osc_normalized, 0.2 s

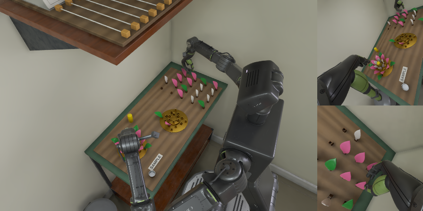R 475 -594 99, -50 7 -86, 85 -12 -51, 19, tips 15 30 125, 24 64 125, 7 64 125, -10 40 66, -22 39 59. L 461 201 310, 0 0 -100, -70 72 0, 96, tips 15 12 123, 21 -106 124, 4 -106 125, -13 -107 122, -28 -104 102. Base. Camera 112 573 1192, 30 -55 -78, -90 -44 -4

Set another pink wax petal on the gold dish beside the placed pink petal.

[0.002, -0.002, -0.028, 0.000, 0.000, 0.000, 0.60, 0.000, 0.000, 0.000, 0.000, 0.000, 0.000, 0.000, 0.000, 0.000, 0.000, 0.000, 0.000, 0.000, 0.000, 0.000, 0.000, 0.000, 0.000, 0.000, 0.000, 0.000, -1.00, 0.000, 0.000, 0.000, 0.000, 0.000, 0.000, 0.000, 0.000, 0.000, 0.000, 0.000, 0.000, 0.000, 0.000, 0.000, 0.000, 0.000, 0.000]
